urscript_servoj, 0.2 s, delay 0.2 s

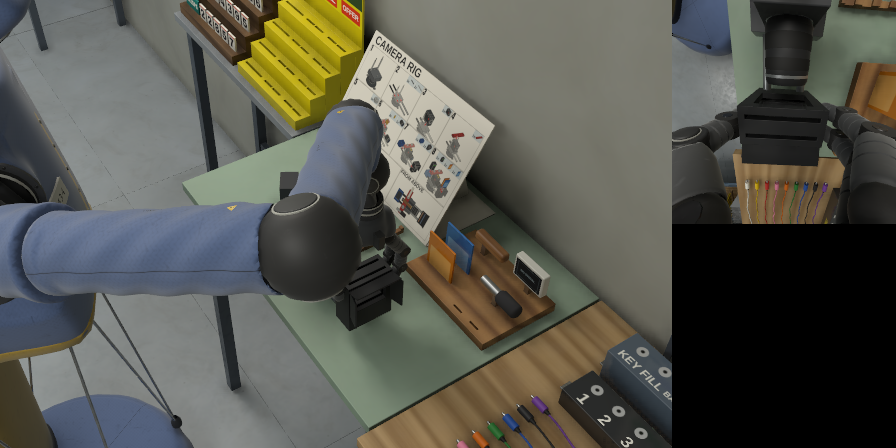R joints 119 35 -120 120 -68 14 151, 663 -158 145, 1 0 -100, 93 36 1, 90, tips 0 -59 176, 15 54 178, -15 54 178. Torso joints 628. Base. Camera 406 -1204 1342, 14 70 -70, 98 -20 -1
servoj([2.0738, 0.6097, -2.0857, 2.0891, -1.1877, 0.2398, 2.6284])
rq_move(105)
set_thumb([0.000, -0.059, 0.176])
set_index([0.015, 0.054, 0.178])
set_middle([-0.015, 0.054, 0.178])
set_torso([0.628])
set_base([0.000, 0.000, 0.0000])

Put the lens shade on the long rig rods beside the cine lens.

servoj([2.0813, 0.6146, -2.0815, 2.0873, -1.1940, 0.2507, 2.6224])
rq_move(93)
set_thumb([0.000, -0.063, 0.177])
set_index([0.015, 0.058, 0.178])
set_middle([-0.015, 0.058, 0.178])
